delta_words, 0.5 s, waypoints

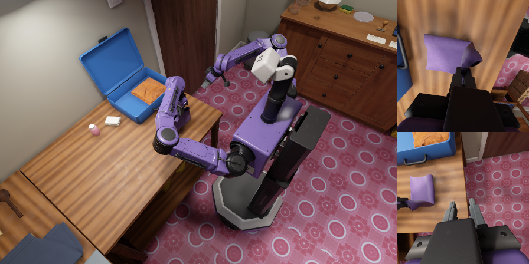R 18 921 947, -42 88 20, 53 6 84, 31. L -131 975 788, 2 100 -1, 78 -2 -63, 10. Base. Camera 1085, -3 83 55, 100 3 0

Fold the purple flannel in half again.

R right 0 L left 35 down 19 away 26 tipnear 2 tipright 4 close 5 B500500500
